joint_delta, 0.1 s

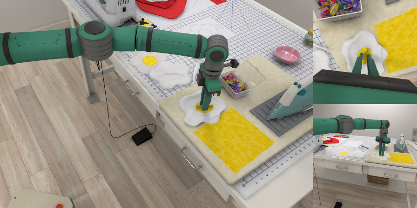R joints 58 89 95 28 87 87 -14, 329 -771 935, 0 0 -100, -95 -32 0, 17. Camera -443 -712 1763, 66 11 -74, 20 -98 2

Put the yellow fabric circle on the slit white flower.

R501499500498500499501529
